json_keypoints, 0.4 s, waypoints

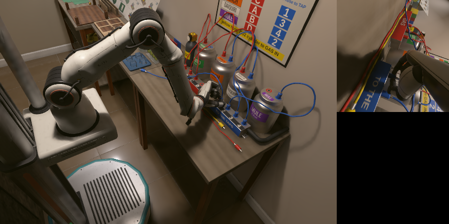R 772 -101 67, 89 -30 -35, 32 95 1, 3, tips 22 49 154, 25 83 157, 9 64 89, -15 61 79, -32 60 72. Base. Camera 69 -696 866, 36 59 -72, 87 -50 2
{"arm": {"points": [665.7, -64.9, 109.6, 768.4, -111.6, 67.1, 775.7, -90.1, 67.3], "thumb": [22.0, 49.4, 154.4], "index": [25.4, 83.0, 157.2], "middle": [9.5, 63.8, 89.1], "ring": [-14.8, 61.4, 79.0], "little": [-31.9, 59.9, 72.5]}, "base": [0.0, 0.0, 0.000]}

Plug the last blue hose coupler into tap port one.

{"arm": {"points": [640.2, -61.2, 114.6, 741.6, -111.3, 72.2, 750.8, -85.0, 72.2], "thumb": [22.4, 44.3, 153.9], "index": [24.8, 88.6, 156.3], "middle": [9.5, 63.3, 92.1], "ring": [-15.0, 60.4, 81.3], "little": [-30.9, 58.4, 74.0]}}
